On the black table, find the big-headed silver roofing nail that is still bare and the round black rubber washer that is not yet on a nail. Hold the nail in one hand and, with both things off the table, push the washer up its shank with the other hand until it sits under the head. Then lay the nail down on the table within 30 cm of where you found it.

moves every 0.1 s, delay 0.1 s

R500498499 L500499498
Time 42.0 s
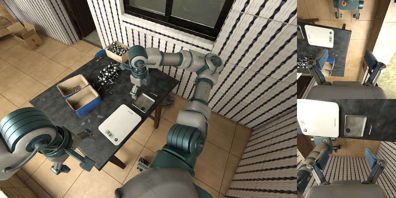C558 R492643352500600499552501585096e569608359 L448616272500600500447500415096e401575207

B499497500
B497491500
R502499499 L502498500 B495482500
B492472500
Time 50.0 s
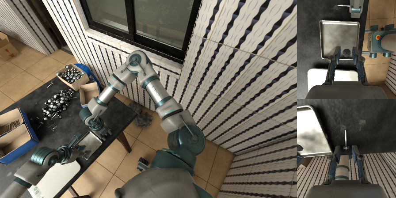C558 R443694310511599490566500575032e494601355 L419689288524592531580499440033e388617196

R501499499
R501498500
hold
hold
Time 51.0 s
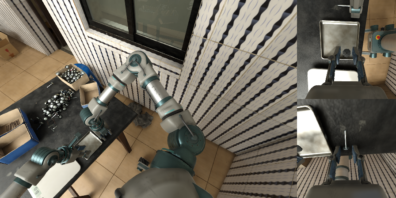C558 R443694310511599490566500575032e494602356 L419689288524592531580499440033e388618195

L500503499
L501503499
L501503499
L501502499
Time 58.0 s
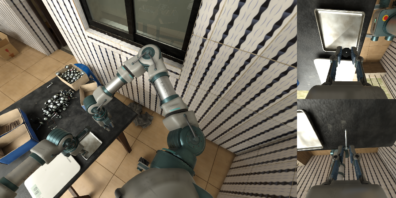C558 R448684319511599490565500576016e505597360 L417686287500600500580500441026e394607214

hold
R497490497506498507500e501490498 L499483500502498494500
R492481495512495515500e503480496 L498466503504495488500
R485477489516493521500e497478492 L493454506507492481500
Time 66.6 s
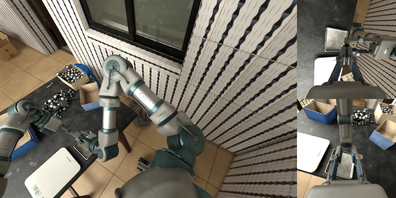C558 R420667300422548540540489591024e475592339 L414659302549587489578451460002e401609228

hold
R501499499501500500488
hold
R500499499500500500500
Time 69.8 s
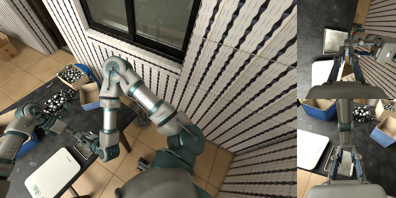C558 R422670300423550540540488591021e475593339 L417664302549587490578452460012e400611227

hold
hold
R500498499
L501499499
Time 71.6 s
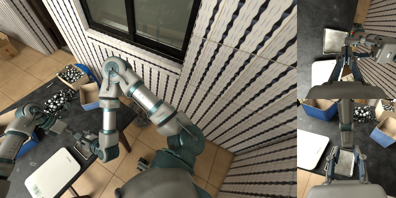C558 R421670300423550540540488591039e475593338 L417664302549587490578452460002e400611227

R499495500
R497490500
R498491499
hold
R500498499
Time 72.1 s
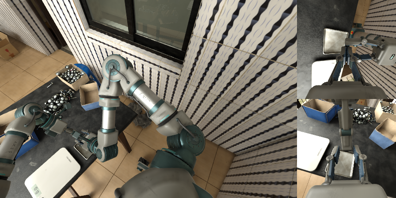C558 R420667300423550540540488591039e476591339 L417664302549587490578452460002e400611227

R500499499500500500483
hold
hold
hold
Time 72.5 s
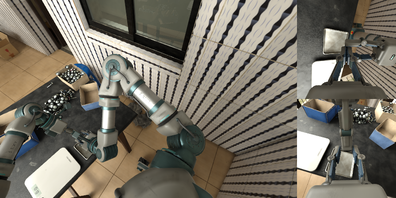C558 R420668300424550540540488591028e476591339 L416664301549587490578452460002e400611227

hold
R501498499500499500493
hold
R500498498500500500504
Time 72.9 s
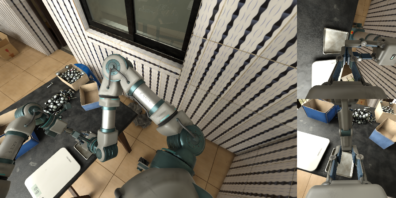C558 R420667300423550540539488591027e476591339 L416664301549587490578452460002e400611227

L501499499
hold
hold
L502499499500500500524
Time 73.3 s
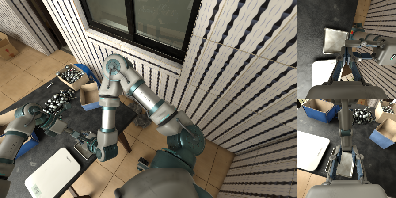C558 R420667300424550540540488591027e476591339 L416664301549587490578452460002e400611227

hold
L501499499
hold
hold
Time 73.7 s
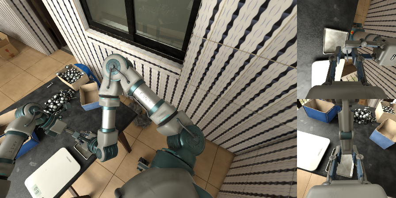C558 R420667300423550540539488591027e476591339 L416664301549587489578452460030e400611227

R501499499
L500496499
R502501499 L495487500
R503504499 L490479501
R506507501 L487475499
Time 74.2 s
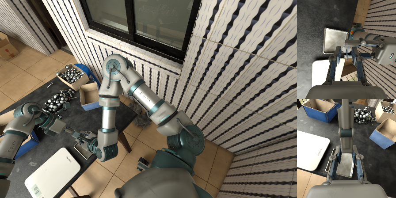C558 R420667300423550540539488591027e476591339 L416663302549587489578451460030e400610228

R508509503499501499500 L484474494
R511511507495503493500 L480473485501501501500
R512512512490504486500 L476474475502503503500
R513511514486506480500 L476479467503507506500
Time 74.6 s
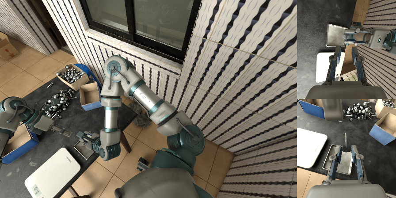C558 R424672302426555540541489591027e477593341 L408651299548587490578452459030e400605226

R513511514483507477500 L478485462504510509500
R512511513482507476500 L480490459505511511500
R512511513482507476500 L481494458505511511500
R512510513482508476500 L483497460504510510500e491492461
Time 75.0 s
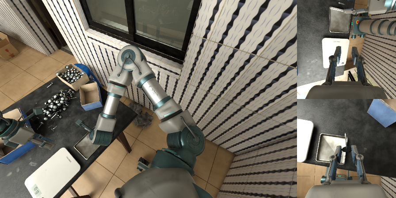C558 R429678308453583529547496588027e489589349 L398645284535593490577465447030e393599210

R512511513482508476500 L486498465503509508500e494494467
R511513512483507476500 L490499473503507506500e496497475
R510514510483507477500 L494500482502504504500
R509514508483507478500 L497500491500502502500
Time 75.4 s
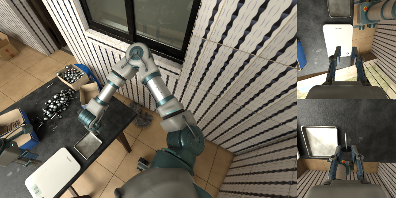C558 R434684315489599507557501582027e495591354 L391644269522597493573479435030e390596194

R507512505485506481500
R505511502489505485500
R503508499493503490500
R502506499
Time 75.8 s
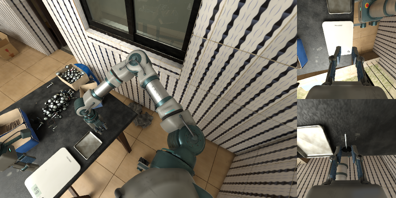C558 R437690317517597484565501576027e493601355 L391644267520598492572480433030e390596191

R501505499e494503497
R501504499500500500500
R501502499
hold
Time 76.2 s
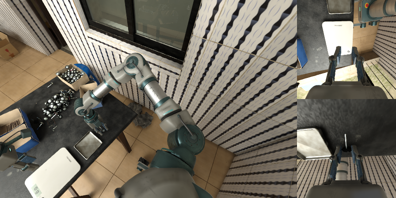C558 R437693317521596482565500576027e491604354 L390645267520598492572480433030e390596191

hold
hold
R501499500501500500515
hold
hold
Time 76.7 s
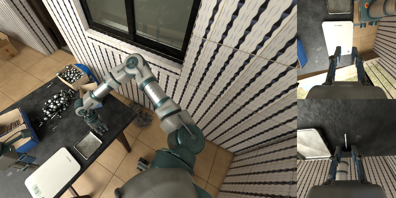C558 R437694317521596482566500576028e491604355 L390645267520598492572480433030e390596191

hold
R501497499 L501498499
R501491499
R501483499
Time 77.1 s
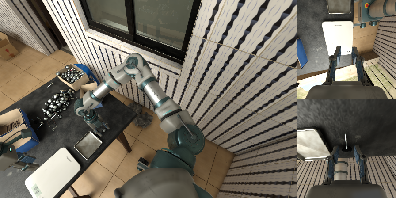C558 R437694317521596482565500576042e491604354 L390645267520598492572480433030e390596191

R503470497
R505462496
R505465495
R505471496e506485499
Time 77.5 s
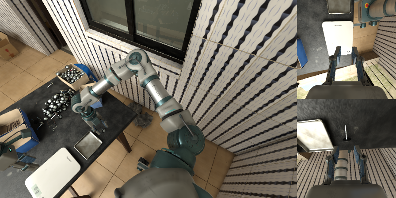C558 R438684317521596482566500575042e494598355 L390645267520598492572480433030e390596191

R505474496e505485498
R505473496
R505472495
R505474496
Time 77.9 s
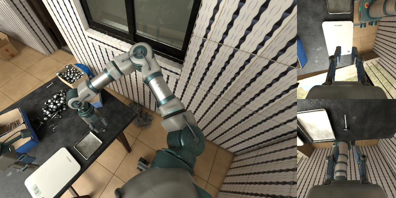C558 R440670315521596482566500575042e498591355 L391644267520598492572480433030e390596191

R503485498
hold
hold
R501499499
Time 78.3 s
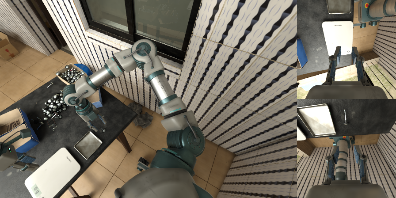C558 R441663314521596482566500575042e500588355 L390644267520598492572480433030e390596191

hold
hold
R501499499
hold
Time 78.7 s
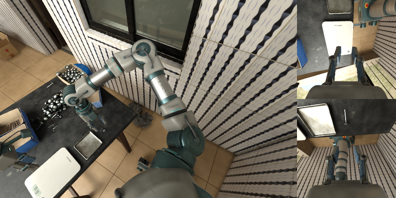C558 R441663314521596482566500576042e500588355 L391644267520598492572480433030e390596191

hold
hold
hold
hold
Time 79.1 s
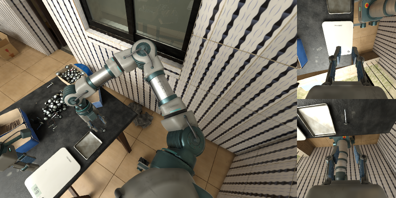C558 R441663314521596482566500575042e500588355 L391644267520598492572480433030e390596191

hold
hold
hold
hold
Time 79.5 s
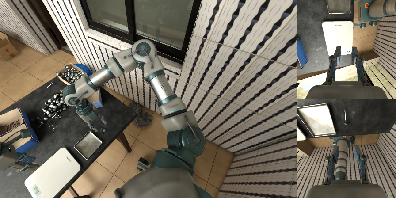C558 R441663314521596482566500576042e500588355 L391644267520598492572480433030e390596191

done
